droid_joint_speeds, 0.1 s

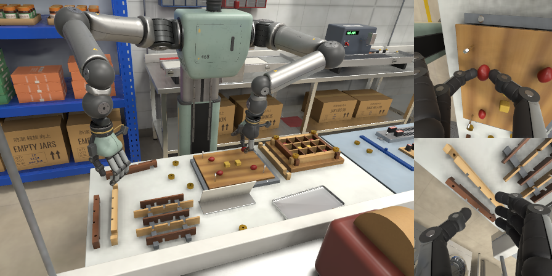R joints 118 61 -133 90 -71 13 66, 519 -476 174, 0 0 -100, 64 77 0, 36, tips 0 -27 145, 23 26 147, 0 26 147, -23 26 147. L joints 89 22 -113 117 -69 1 3, 333 76 72, -23 1 -97, 97 -1 -23, 16, tips 0 17 144, 23 -91 139, 0 -16 146, -23 -88 140. Torso joints 783. Base. Camera 1255 -424 713, -82 29 -50, 31 95 4

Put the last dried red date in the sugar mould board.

[0.00, -0.01, 0.00, 0.00, 0.00, 0.00, 0.01, 0.72, 0.000, 0.000, 0.000, 0.000, 0.000, 0.000, 0.000, 0.000, 0.000, 0.000, 0.000, 0.000, -0.13, 0.03, -0.08, -0.11, 0.11, -0.15, -0.23, 0.99, 0.000, 0.000, 0.000, 0.000, 0.000, 0.000, 0.000, 0.000, 0.000, 0.000, 0.000, 0.000, -0.001, 0.000, 0.000, 0.00]
